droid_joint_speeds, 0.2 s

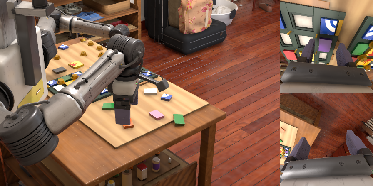R joints 113 45 -87 107 112 -104 66, 459 -202 358, 0 0 -100, 0 -100 0, 94. L joints 105 111 -113 118 80 -85 -35, 258 580 79, -1 1 -100, -68 -73 0, 56. Torso joints 229. Base. Camera 684 -1209 991, -16 86 -49, 98 18 -1

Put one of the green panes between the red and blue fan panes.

[0.00, 0.00, 0.00, 0.02, 0.01, 0.00, 0.01, 0.00, -0.09, -0.67, -0.08, 0.07, 0.08, 0.08, 0.39, 0.40, 0.000, 0.000, 0.000, 0.00]
